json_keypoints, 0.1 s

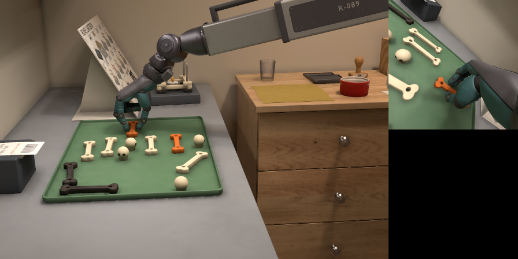R 765 129 26, 1 1 -100, 89 45 1, 21, tips 15 30 122, 24 65 122, 6 66 123, -9 31 79, -18 32 70. Base. Camera 110 1231 431, 38 -87 -31, -92 -39 -2
{"arm": {"points": [764.0, 127.2, 146.0, 747.0, 119.8, 25.7, 783.4, 138.1, 26.3], "thumb": [15.0, 29.8, 122.0], "index": [23.7, 65.5, 122.5], "middle": [6.5, 65.7, 123.2], "ring": [-9.2, 31.3, 78.5], "little": [-18.2, 31.8, 70.3]}, "base": [0.0, 0.0, 0.000]}

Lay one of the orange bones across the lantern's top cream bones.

{"arm": {"points": [764.1, 127.1, 138.9, 746.8, 119.6, 18.7, 783.5, 137.9, 19.2], "thumb": [15.1, 29.6, 122.0], "index": [23.7, 65.4, 122.5], "middle": [6.5, 65.7, 123.5], "ring": [-9.4, 31.2, 78.2], "little": [-17.4, 32.2, 70.6]}, "base": [0.1, -0.1, 0.000]}
